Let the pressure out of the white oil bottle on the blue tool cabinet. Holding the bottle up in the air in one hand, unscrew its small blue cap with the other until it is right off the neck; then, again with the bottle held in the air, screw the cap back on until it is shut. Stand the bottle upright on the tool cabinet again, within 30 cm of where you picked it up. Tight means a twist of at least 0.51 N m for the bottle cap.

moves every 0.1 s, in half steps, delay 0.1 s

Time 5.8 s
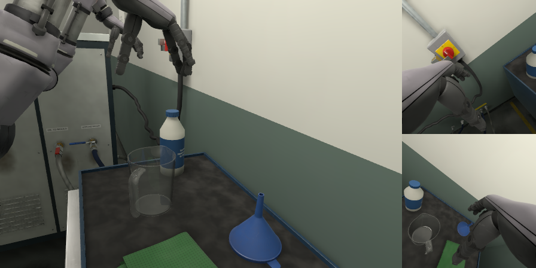C519 R478511373500600500590500543096t515488623i526605624m505606625r484606622l460602603e433524316 L428511501500600500409500457096t515512623i526395624m505394625r484394622l460398603e368528466

hold
R500494500 L500494500
R500482500e500482500 L500480500e500482500
R500468500e498466499 L500466500e498466499
R500464500e497462498 L500462500e497462498
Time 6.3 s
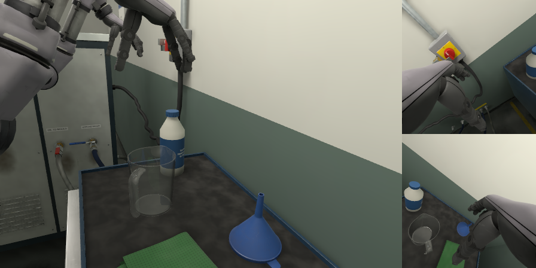C519 R478508373500600500590500543096t515488623i526605624m505606625r484606622l460602603e433523316 L428508501500600500409500457096t515512623i526395624m505394625r484394622l460398603e368527466

R500472500e498472499 L500474500e498472499
hold
hold
hold
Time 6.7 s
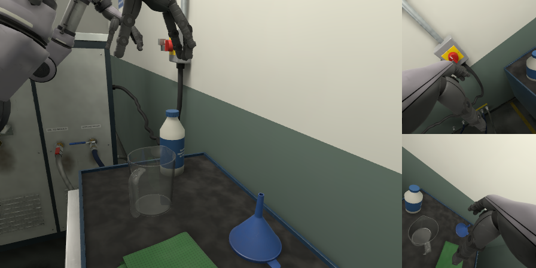C519 R478504373500600500590500543096t515488623i526605624m505606625r484606622l460602603e433517316 L428504501500600500409500457096t515512623i526395624m505394625r484394622l460398603e367521466

hold
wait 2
Rr500497501
Rr502477499l503488505
Rr505443480l509458503
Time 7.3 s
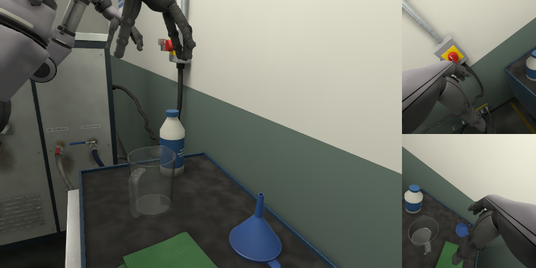C519 R478504373500600500590500543096t515488623i526605624m505606625r484604622l460602603e433517316 L428504501500600500409500457096t515512623i526395624m505394625r484394622l460398603e368521466

Rr504441455l512439479
Rr502463450l509453455
Rl503480456
Rl500498477
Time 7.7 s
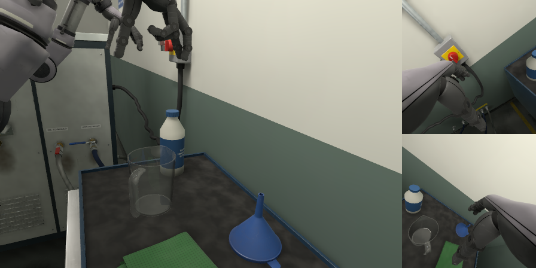C519 R478504373500600500590500543096t515488623i526605624m505606625r489540575l473537574e433517316 L428504501500600500409500457096t515512623i526395624m505394625r484394622l460398603e368521466

Rr500500494l500500493
R502502501503504499500t500502501i500498501m500498500l500500497 L502502497498500499500t500498501i500502501m500502500r500502500l500502501
R508508507513514501500t500506501i499495501m500494500 L510514492495500497500t500497501i500501500m500501500r500504500l501503501
R514516511526528504500t500509501i499491501m500491500l500500499 L516528484489500496500t500484504i499508503m500505501
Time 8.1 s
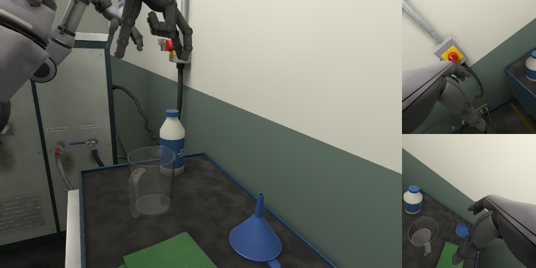C519 R478504373500600502591499541096t515489623i526604625m505605625r489540566l473538560e433517316 L428504501501600499410500457096t515511623i526396625m505395625r484395622l461399604e368521466

R521524515541544506500t500510501i499490500m500490500 L524542475481500493500t500498501i500502501m500503500
R525528520553552506500t500510500i499490500m500489500 L531552467477500491500l500501501
R529530522561558506500t500510500i499490500m500489500 L535560460474500489500
R531526518567558509500t500510500i500496500m500490500 L538562460470500487500t500503499
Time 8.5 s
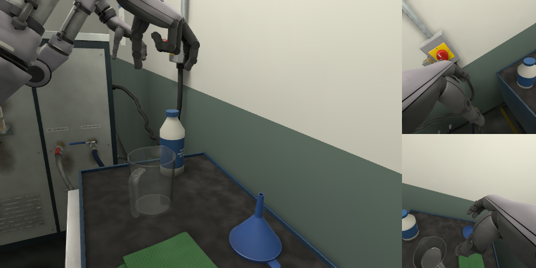C519 R483509378501595532599495509075t515502625i525591626m505592625r489540566l473538559e428520311 L434513495506599486409499458093t515507625i526398626m505398625r484398622l461401605e365525463

R533524519573558511500t500510500i500495500m500495500r500500499 L541564459469500486500l500499500
R532518517576556513500t499500500i500501500m500499500r500501500 L542564460470500484500
R530514516578552514500t500501500i500498500m500498500 L544564461468500483500
R531510514580548515500t500509499i500496500m500495499 L546564462468500483500
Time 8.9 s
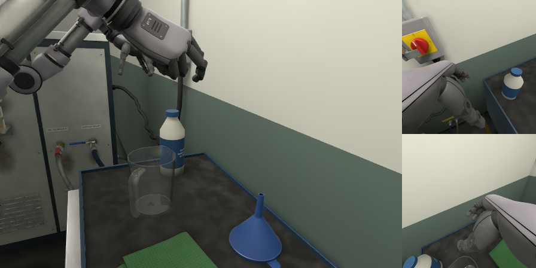C519 R490512383516568572595510469062t515509625i524587626m505585625r489540566l473538559e420525304 L443526486515592465409499458095t515508624i526398626m505398625r484398622l461402605e359530458

R532506512581542516500t502530495i499486499m500486497r500500497l500500498 L546564465468502483500
R534504509585538518500t500499500i500500499m500501500r500499500l500500501 L548564466468502483500
R536502505587536519500t500494501i500498500m500501501l500500501 L549564464468502483500
R535500504585532518500t499484502i500505501m500506502 L548562466470500484500
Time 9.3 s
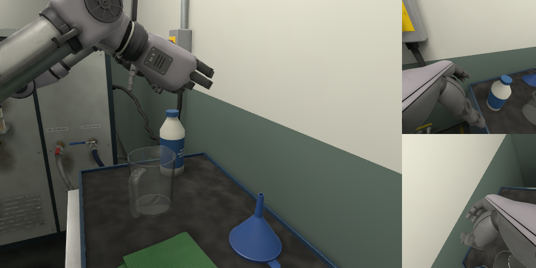C519 R498512386535521591580544459043t516522624i524580625m505579624r489540565l473537559e412529301 L453539477524579444409499460095t515509624i526398626m505398625r484398622l461402605e356533455

R536500503587528519500t500492500i500502500m500503500 L549564464470500484500
R537502501588524517500 L547564463470498484500
R535500500581520516500t500498500m500501500 L543560463471498485500
R531500499573518513500 L537554466475496487500
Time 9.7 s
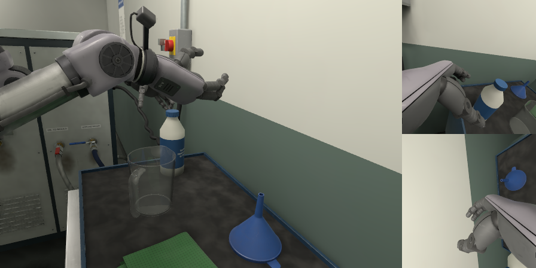C519 R506510386552472581566573482057t515511624i524583625m505583625r489540566l473537560e407533304 L464552469532562428408500460095t515509624i526398626m505398625r484398622l461402605e357533451

R524500498559514510500 L530542473480496491500
R517500499543508507500 L520528482487496495500
R510500499521504503500 L512514491
L504504498
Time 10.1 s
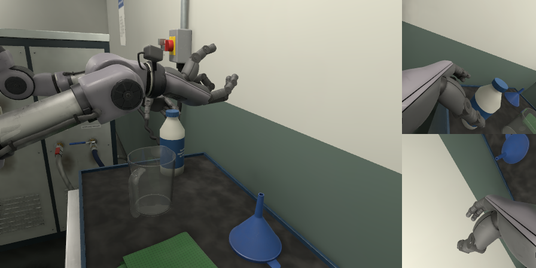C519 R511509385561449560560580507058t515510625i524583625m505583625r489540566l473537560e404535310 L469559463537550422409500458095t515509624i526398626m505398625r484398622l461402605e359533449

R500500500500500500500 L502500501500500500500
hold
hold
R500500500500500500500
R503498502509502501500
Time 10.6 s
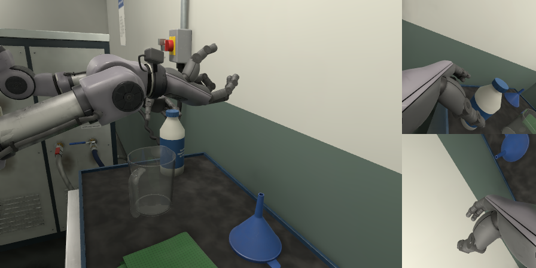C519 R511509385561448560560580507058t515510625i524583625m505583625r489540566l473537560e404535311 L470559463537550422409500458095t515509624i526398626m505398625r484398622l461402605e360533449

R514494504528504503500
R525490505554508507500
R532492505574510509500
R534496506588510508500
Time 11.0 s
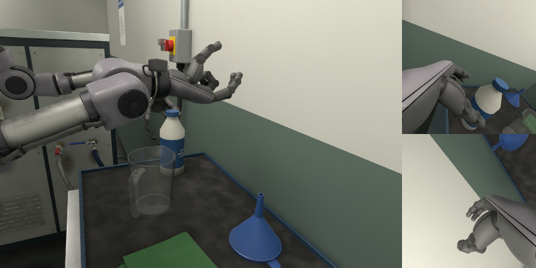C519 R514507385564439547559578521058t515510625i524583625m505583625r489540566l473537560e405536315 L470559463537550422409500458095t515509624i526398626m505398625r484398622l461402605e360533449

R530500504594510507500
R524508503589510506500
R515514502576508505500
R506514501555506505500
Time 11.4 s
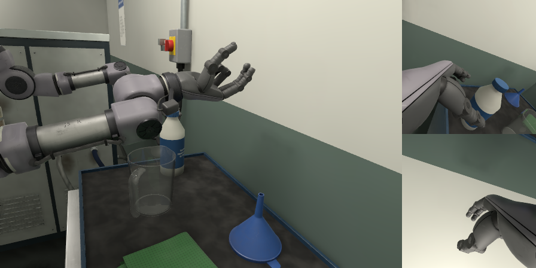C519 R520507384570428498558554561058t515510625i524583625m505583625r489540566l473537560e405536329 L470559463537550422409500457095t515509624i526398626m505398625r484398622l461402605e360533449

R502510501533504503500
R502502501513502501500
R500500500
hold
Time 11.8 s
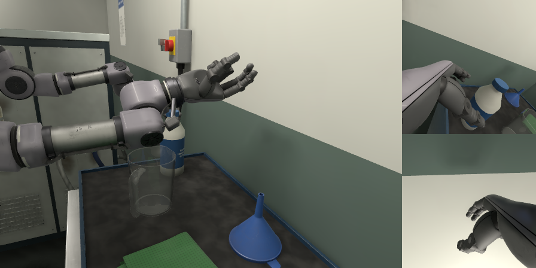C519 R521509384571433476559537572058t515510625i524583625m505583625r489540566l473537560e405536336 L470559463537550422409500458095t515509624i526398626m505398625r484398622l461402605e360533449

hold
L506512485
L515524467
L525536445
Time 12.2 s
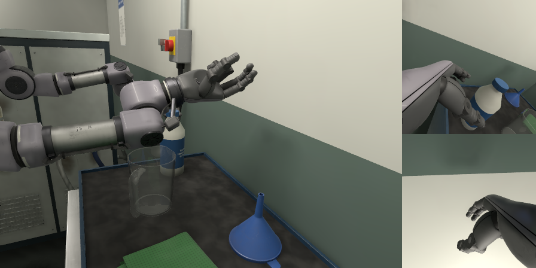C519 R521509384571433476559537572058t515510625i524583625m505583625r489540566l473537560e405536336 L470560463537550422409500457095t515509624i526398626m505398625r484398622l461402605e360533448

L532542435
L532544435
L526538441
L518528457
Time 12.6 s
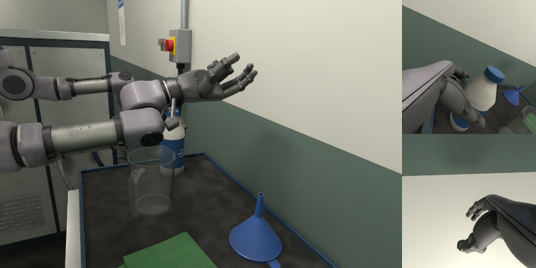C519 R521509384571433476559537572058t515510625i524583625m505583625r489540566l473537560e405536336 L476568450537550421409500458095t515509624i526398626m505398625r484398622l461402605e365532440

L513518470t500497501m500502500r500502500l500502501
L506510485t500493501i500499500m500505500r500505500l501504502
L503506490t500494500m500505500l501504502
Lm500505500r500505500l501504502
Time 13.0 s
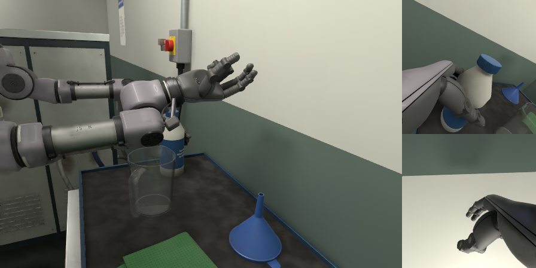C519 R521509384571433476559537572058t515510625i524583625m505583625r489540566l473537560e405536336 L479573444537550422409500458092t515506625i526397625m505400625r484400622l462404606e368531436

Lt500498499m500505500r500505500l501504502
Lt500495500m500505500r500505500l501504501
Lt500494500m500505500r500505500l501504501
Lt500494500m500505500r500505500l501504501
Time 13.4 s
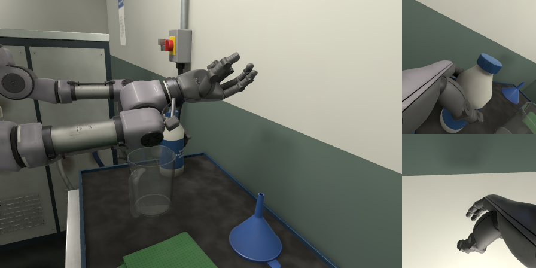C519 R521509384571433476559537572058t515510625i524583625m505583625r489540566l473537560e405536336 L479573443537550422409500458083t515500624i526397625m505407625r485406622l463410609e368531436

Lt500498500m500501500r500499500l500498499
Lt501480500i499509502m500505500r500499500l498493498
Lt502461495i499520503m500510499r500501500
R500498500502500501500 L501500498t504448488i498526503m500515498r500506500
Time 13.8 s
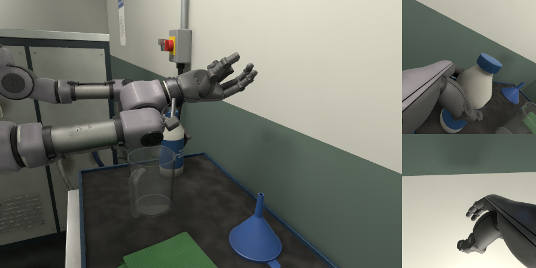C519 R521509384571433476559537572058t515510625i524583625m505583625r489540566l473537560e405536336 L479573443537550422409500458078t515497624i525400626m505409625r485408622l463412609e368531436

R501494498517500503500 L505496496t504448488i498523503r500504500
R502486497537498508500 L509490493503502499500i499521502m500512499r500498500
R505480496560496512500 L516482489505504496500i499520502
R507476492577496515500 L522472487508506495500i499520502
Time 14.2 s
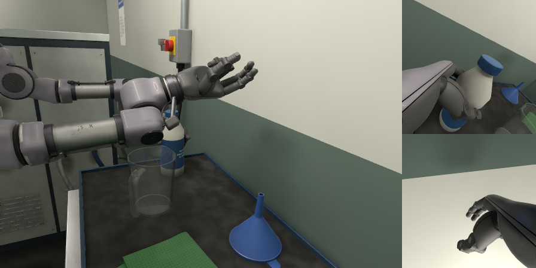C519 R521508383573439469557529576058t515510625i524583625m505583625r489540566l473537560e405536338 L480572442536550422409500458073t513496624i525404627m505411625r485409622l463408608e369530436

R512476488592498517500 L527466486508506495500t510449488i499520502r500505500
R514478485599500517500 L527462486507506497500
R515482483600506515500 L526464483508508498500t511449488i499520502m500513498r500502500
R516484481600514512500 L527468481509508496500i499520502r500497500
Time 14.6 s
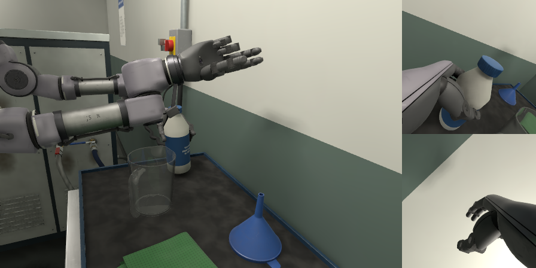C519 R524505380579477443555485582058t515510625i524583625m505583625r489540566l473537560e405534347 L485567439534553422408504462073t512496624i525404627m505410625r485409621l463408608e373528434

R516490481601522514500 L529470478512510495500
R516492481600528515500 L529474475511512497500r500500501
R510498487596534515500 L529478475511512497500t509449488r500507500
R505500496595540517500 L530482473511512497500
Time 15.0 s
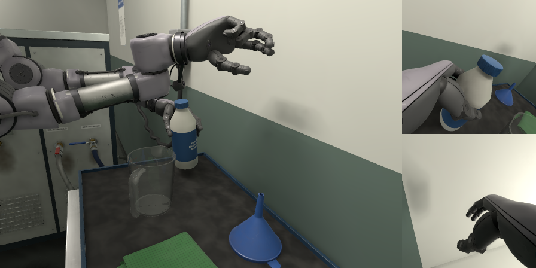C519 R527505375570530435567443547058t515510625i524583625m505583625r489540566l473537560e409528359 L490561435530558424405509469073t513496625i525404627m505411625r485407622l463408608e379524433

R498502508592546517500 L530484476512510495500i499519502r500502500
R492504518589550518500 L529486478511508497500r500496500
R482504531587554519500 L531484479511506497500
R477506542582556518500 L531482479509506496500i499519502m499512499r500499500
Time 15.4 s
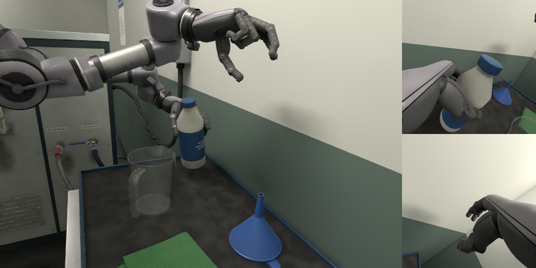C519 R526507377546576454579442482058t515510625i524583625m505583625r489540566l473537560e417516370 L496559430525563427403513477073t515496625i525404627m505411625r485410622l463408608e385518432

R471508557581562520500 L532482482509504496500i499519502m499512499r500507500
R469512568577566520500 L534478483508502498500
R466518577570570518500 L534476483508500498500i499519502m499512499r500499500
R465528582566574518500 L533474484508500495500m499511499r500496500
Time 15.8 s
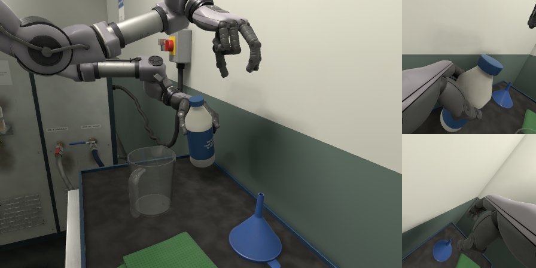C519 R519511390522597492563480425058t515510625i524583625m505583625r489540566l473537560e426501378 L502556425524567430403516481073t515496625i525404627m505411625r485411622l463408608e392511431

R461538582558576520500 L530476488508498495500
R463540571546572520500 L528476489507498497500i499518502r500502500
R465536556534562518500 L522478490507498497500i499518502r500506500
R470528538522546513500 L516484493
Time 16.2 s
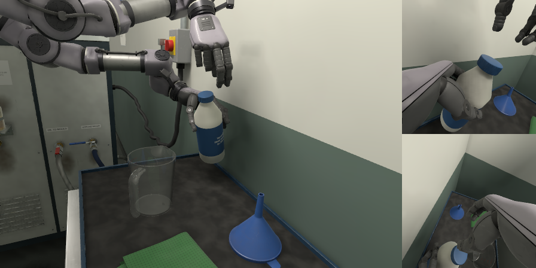C519 R510518407514596524516522404058t515510625i524583625m505583625r489540566l473537560e430487383 L509552422527570433404519481074t515496625i525404627m505411625r485408622l463408608e396505430

R483516520511526509500 L508490495503500499500i499518502r500497500
L503494499
hold
Li499518502m499512498r500505500
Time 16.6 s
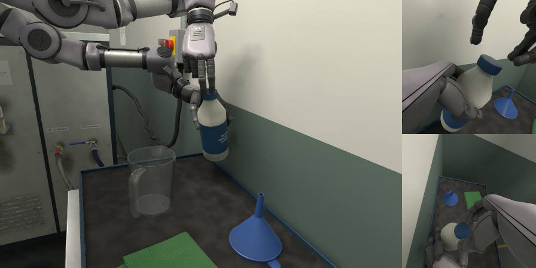C519 R506521413513594530493532405058t515510625i524583625m505583625r489540566l473537560e431482385 L511550421527571435404520481074t515496625i525404627m505411625r485408622l463408608e398503430

hold
hold
L503496502i499518502m499511499r500496500
R502500501
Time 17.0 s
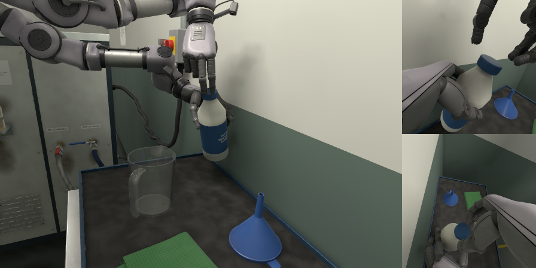C519 R506522413513594531493532405058t515510625i524583625m505583625r489540566l473537560e431482384 L511550421527571435404520481074t515496625i525404627m505411625r485411622l463408608e398503430

hold
R503500499 Li499517502r500506500
hold
hold
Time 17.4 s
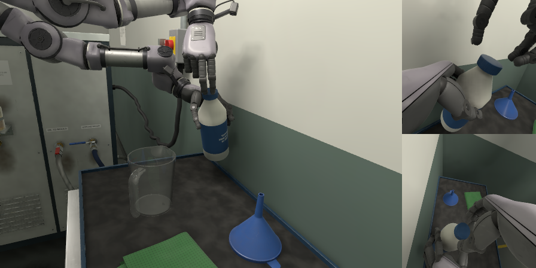C519 R506522413513594531493532405058t515510625i524583625m505583625r489540566l473537560e432482384 L511550421527571435404520481074t515496625i525404627m505411625r485409622l463408608e398503430

R501506503501500498500 Li499517502m499512498r500496500
R502516504502502497500t500502500i500498500m500498500
R503526507t500504500
R506530510t501514499i499493500m500494499r500501498l500500498 Li500517502m499511499r500506500
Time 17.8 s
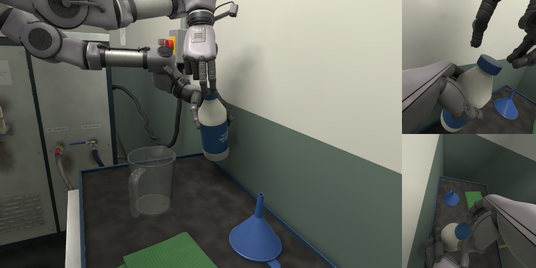C519 R507523413514594531493532406057t515510625i524583625m505583625r489540566l473537560e431483384 L511550421527571435404520481074t515496625i525404627m505411625r485408622l463408608e398503430

R504524509t500502500i500497500m500498500r500501500l500500499
R503516507t500507499i500495500m500495499
Rt499496500i500501500m500500501r500500501l500500501 Li500517502m499511499r500496500
Li500517502m499511499
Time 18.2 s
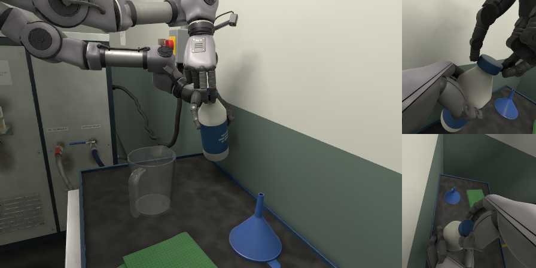C519 R507528415515594531492533406045t515518624i523578625m505578625r489541565l473537559e431482384 L511550421527571435404520481074t515496625i525404627m505411625r485411622l463408608e398503430

Li500517502m499511498
Rt500504500i500496500m500496500 Li500517502m499512498r500506500
Rm500494499 Li500517502m499512499r500506500
Ri500495500 Li500516502m499511499
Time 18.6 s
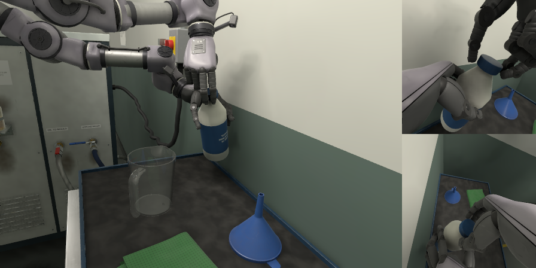C519 R507529415515594531493533406046t515516624i523578625m505578626r489540566l473538559e431482385 L511550421527571435404520481074t515496625i525404627m505411625r485409622l463408608e398503430

Rt500504500i500496500m500495500 Li500516502m499511499r500496500
Ri500496500m500496500 Li500516502m499511499
Rt500499500i500496500m500501500 Li500516502m499511499r500498500
Ri500496500m500501500 Lt507448487i500516502m499512499r500506500
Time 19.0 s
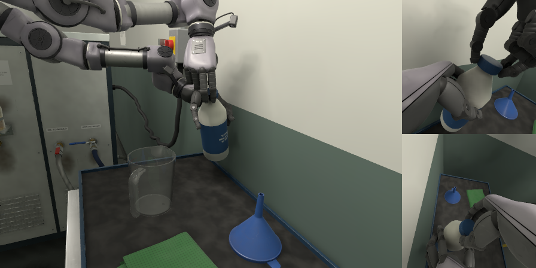C519 R507529415515594531493533406036t515520624i523572625m505572625r489540566l473538559e431482384 L511550421527571435404520481074t515496625i525404627m505411626r485408622l463408608e398503430

Rt501510498m500495498 Li500516502m499512499
Rt503531491i499488497m500485495r500500498l500500498 Li500516502m499512498r500503500
Rt503535488i499485495m500483494r500500497 Li500516502m499512498r500496500
Rt504536487i499483495m500482494l500500497 Li500516502m499512498
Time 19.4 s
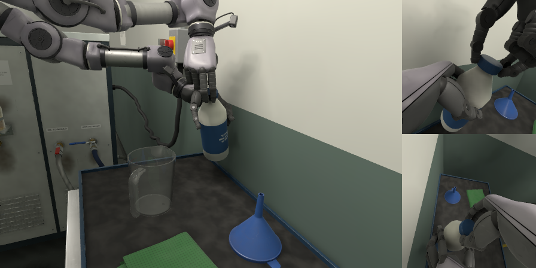C519 R507529415515594531493533406034t515522624i523570625m505571625r489540565l473538559e432482384 L511550421527571435404520481073t515496625i525404627m505411626r485411622l463408608e398503430

Rt504538485i499481494m500481493r500500497 Li500516502m499512499r500499500
Rr500500497l500500498 Li500516502m499512499r500506500
Rl500500498 Li500516502m499512499
Rr500500497l500500498 Li500516502m499512498r500501500
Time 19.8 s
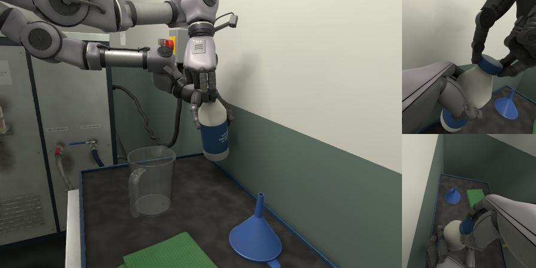C519 R507529415515594531493533406032t515523624i523570625m505571625r489541561l473538556e432482384 L511550421527571435404520482074t515496625i525403627m505411626r485410622l463408608e398503430

R502500501500496500500 Li500516502m499512498r500496500
R503498502498486499500r500501497l500501498 L502496504501500503500i500515502m499512499
R503498502498476496500 L502496504501500505500i500515502m499512499r500502500
R503498502496468495500t505542482i498479493m500479491r500501498l500501498 L501494505501500505500i500515502m499512499r500506500
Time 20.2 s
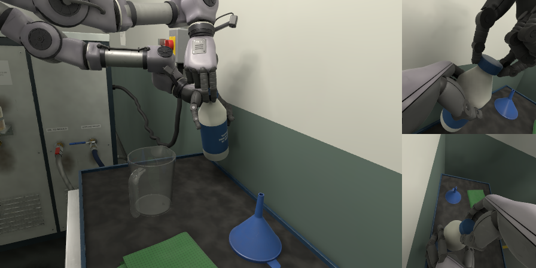C519 R508529415513594532499532405032t516523624i523570625m505570625r488541558l473538553e431483385 L511550421527571435404519481074t515496625i525403627m505411626r485407622l463408608e398502430

R503498502495464492500t504546478i498476492m500477490r500501499 L498496503500500507500i501515502m499512499
R505498503495460492500t503551473i498473490m500475488r500501499l500501499 L500494504500500507500i501516502m499512499r500497500
R507498504495458492500m500476489r500501499l500501499 L500494504502502508500t504449487i501516502m499512499
R506496506498458492500t498550473 L500494504502504508500i501516502m499511499
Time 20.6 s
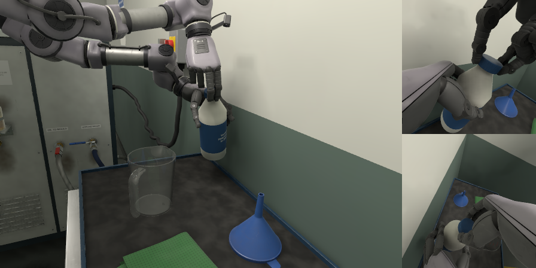C519 R508528415510594532521529407031t522523624i523570625m505568624r488542556l473539552e428489384 L511549422525572435403515480074t517496625i525403627m505411626r485410622l463408608e399501430

R504496505498456492500l500501499 L500494504502504508500i501516502m499512499r500506500
R504498505498456492500 L497494505502504508500i501516503m499512499r500506500
R503498507497450489500t491549474m500479490 L495496504502504508500t503449487i501516502m499512499r500504500
R505496508498442487500 L497494505502504508500t502449487i501515502m499512499r500496500
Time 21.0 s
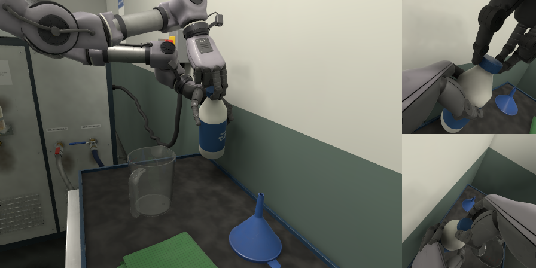C519 R509528416505595532547526416029t529525623i523571625m505566624r488543555l472540551e425495384 L510549423521574436403511480073t518495625i525403627m505411626r485411622l463408608e400500430

R503496507501436487500t487548474i498472489 L497494505503504511500i501515502m499514499r500498500
R503496507501434487500 L497492505502506513500t501451488i501514502m499515499r500505500
R501498505501446487500t485548474 L495494504t502452488i501515502m499516499r501508500
R500498504t490548474m500476488 Li501515502m499517498
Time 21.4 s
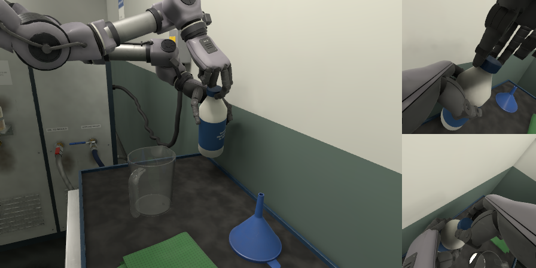C519 R509527417499595532578521440030t524525624i523571625m505569625r488543555l472540551e421502382 L510549424518575436402506480072t515493625i525404627m505408626r485407622l463408608e400498431

Rt504546476i498473490m500469485 Lt507452488i501514502m499517498r501509500
Rt512544478i498475491m500466484 Li501514502m499517498
R498500496501498503500t517544478 L503496507i501513502m499516499r501508500
Rt519545478i498478492 Li501513502m499516499r500506500
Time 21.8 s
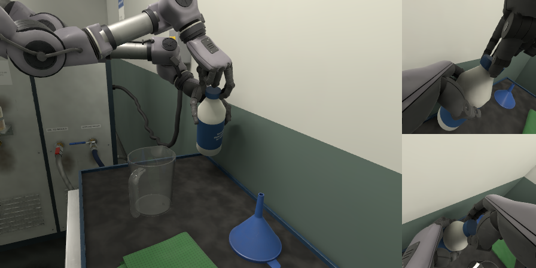C519 R510527418500595532585517451029t499527621i522567624m505574626r488543555l472540551e419505381 L509548424515576437402504482072t514494625i525405627m505409625r485408622l463408608e401497431

Lt507451488i501514502m499516499
R502498501500500500500t519546477i498477491m500468485 Li501514502m499516498
L503496507499498502500i501515502m499516498
Rt518547476 Li501515502m499517498
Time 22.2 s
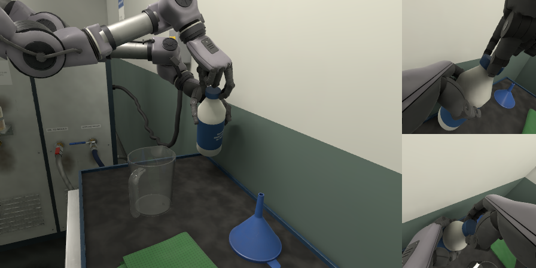C519 R510527418500595532586517452030t504525623i522568625m505574625r488543555l472540551e419505381 L509549424515576436402504482072t514493625i525404627m505408626r485408621l463408608e401497431

Li501515502m499517498
R500500500500500500500 Li501514502m499517498
Lt507452488i501514502m499517498
Rt512549474i498475490 Li501514502m499517498
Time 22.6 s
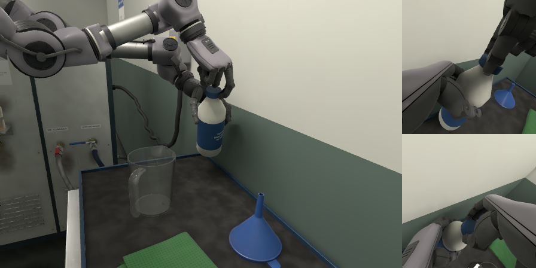C519 R510527418500595532586517452031t510524623i522569625m505572625r488543555l472540551e419505381 L509549424515576436402504482072t514493625i525404627m505408626r485408621l463408608e401497432

Li501514502m499517498
Li501514502m499517498
Rt505528491i499487496m500484494 Li501514502m499517498
Rt499500500i500499500m500500501 Li501514502m499517498
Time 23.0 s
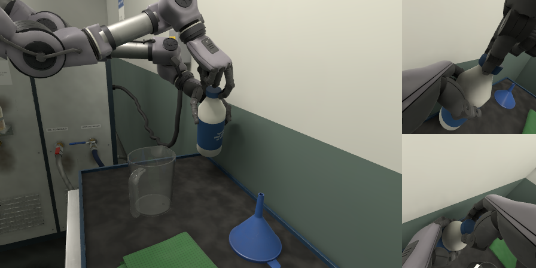C519 R510527418500595532586517452031t512524624i522569625m505572625r488543555l472540551e419505381 L509549424515575436402504482072t514493625i525404627m505408626r485408621l463408608e401496432

Rt499500500i500501500m500501500 Li501514502m499517498
Rt499500500 Li501514502m499517498
Rt499500500m500500499 Lt507452488i501514502m499517498r500506501
Ri500500499m500501500 Li501514502m499517498r500506501
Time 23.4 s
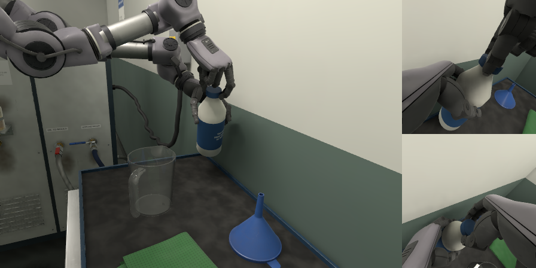C519 R510527418500595532586517452036t512522624i523571625m505574626r488543555l472540551e419505381 L509549424515575436402504482072t515493625i525404627m505408626r485408621l463408608e401496432

Rt500496499i500504500m500504500r500500501 Li501514502m498517498r500507501
Rt502491499i501509500m500508499r500498505l500499504 Li501514502m498517498r500508500
Rt503490500i501513501m500509500r500497506 Li501515502m498517498r500508500
R502498501t503495501i501507501m500505500r500498507l500499504 Li501515502m498517498
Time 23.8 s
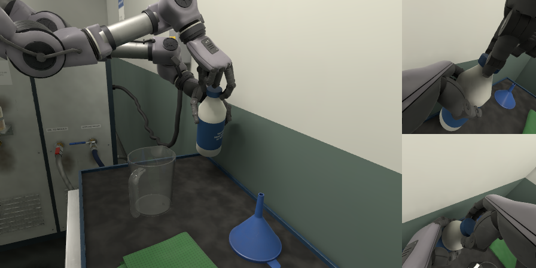C519 R510527418500595532586517452044t512518623i523576625m505579625r488542557l472540551e419505381 L509548424515575436402504482072t516493625i525404627m505408626r485408622l463408608e401496432

Ri500501500m500500501r500499505l500499504 Li501515502m498516498r500506500
Ri500497500m500497500r500500504l500499504 Li501514502m498516498
R499492497501502503500t500498500i500501500m500501500l500499504 Li501514502m498517498r500507500
R498482492i500501500m500501500 Li501515502m498517498r500507500
